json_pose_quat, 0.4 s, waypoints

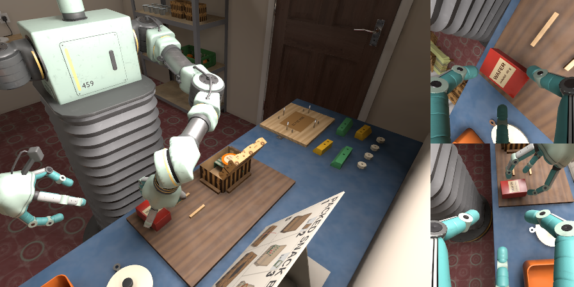R 393 -239 191, -1 67 -74, 87 -36 -34, 74, tips 0 -45 147, 38 22 146, -38 23 147. L 455 -62 86, -46 -6 -89, 33 91 -23, 79, tips 0 48 146, 41 -24 147, -41 -24 147. Base. Camera 922 -250 657, -60 53 -60, 67 75 -1
{"right": {"position": [0.393, -0.239, 0.191], "rotation": [0.313, -0.805, -0.472, -0.176], "gripper": 0.074, "thumb": [0.000, -0.045, 0.147], "index": [0.038, 0.022, 0.146], "middle": [-0.038, 0.023, 0.147]}, "left": {"position": [0.455, -0.062, 0.086], "rotation": [0.227, -0.192, -0.952, 0.076], "gripper": 0.079, "thumb": [0.000, 0.048, 0.146], "index": [0.041, -0.024, 0.147], "middle": [-0.041, -0.024, 0.147]}, "base": [0.000, 0.000, 0.000]}

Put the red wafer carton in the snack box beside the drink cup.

{"right": {"thumb": [0.000, -0.046, 0.147], "index": [0.039, 0.023, 0.147], "middle": [-0.038, 0.023, 0.146]}, "left": {"position": [0.451, -0.063, 0.053], "rotation": [0.227, -0.188, -0.953, 0.077], "thumb": [0.000, 0.047, 0.146]}}
